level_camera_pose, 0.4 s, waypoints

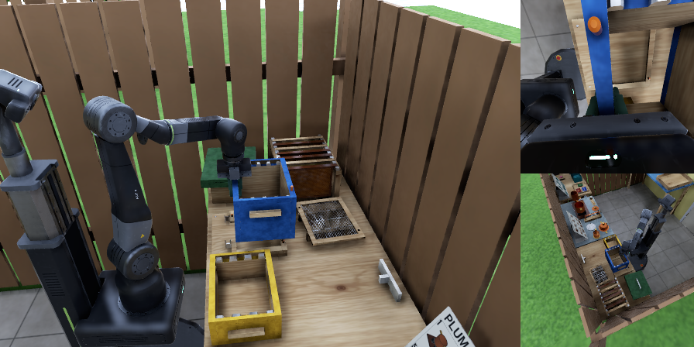R -104 718 1063, -1 100 -1, 100 1 9, 18. Base. Camera 948, -1 52 85, 100 3 0
R474680516499600499600501509018 B500500500

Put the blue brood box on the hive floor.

R468692524502600500599498510000
